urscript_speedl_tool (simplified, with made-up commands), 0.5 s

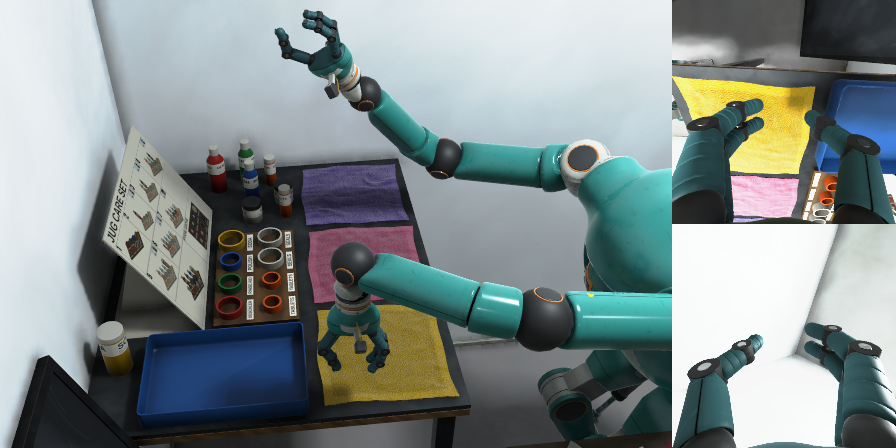R -89 547 1295, -55 -77 -33, 83 -48 -27, 46, tips 0 -32 145, 12 31 147, -12 31 147. L 6 1005 888, 0 100 1, -100 0 -9, 45, tips 0 32 146, 12 -30 146, -12 -30 146. Base. Camera 1110, -2 61 79, 100 3 0

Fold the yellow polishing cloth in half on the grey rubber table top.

right: speedl(in_tool([0.096, -0.054, -0.040, 0.19, 0.63, -0.21]), a=5)
right: rq_move(163)
right: set_thumb([0.000, 0.000, 0.000])
right: set_index([0.000, 0.000, 0.000])
right: set_middle([0.000, 0.000, 0.000])
left: speedl(in_tool([0.000, 0.000, 0.000, 0.00, 0.00, 0.00]), a=5)
left: rq_move(163)
left: set_thumb([0.000, 0.000, 0.000])
left: set_index([0.000, 0.000, 0.000])
left: set_middle([0.000, 0.000, 0.000])
set_base([0.000, 0.000, 0.000])
